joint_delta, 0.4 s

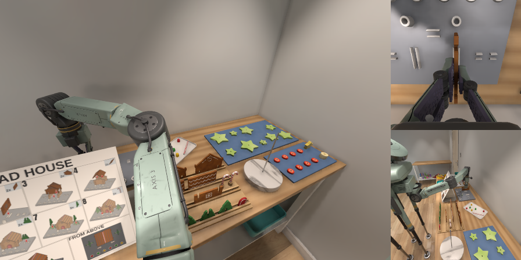R joints 14 110 -95 66 -70 94 54, 811 214 943, 0 0 -100, 2 100 0, 6. Torso joints 618. Base. Head -24 33. Camera 237 -36 1367, 76 -34 -55, -41 -91 0

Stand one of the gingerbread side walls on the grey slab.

R503495500505497490501501 B500500500
